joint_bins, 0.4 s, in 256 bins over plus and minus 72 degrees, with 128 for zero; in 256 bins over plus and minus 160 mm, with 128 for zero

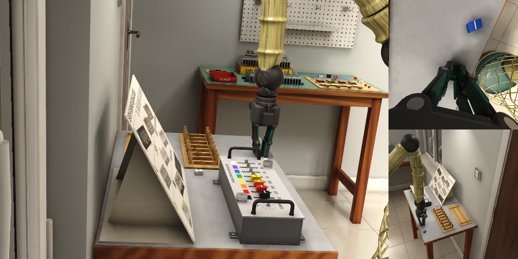R joints 156 36 -52 140 31 2 51, 272 -565 12, 0 0 -100, -61 79 0, 13. Torso joints 603. Camera 1751 52 517, -83 -48 -28, -52 85 7

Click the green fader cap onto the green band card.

126 125 131 128 127 126 127 0 128
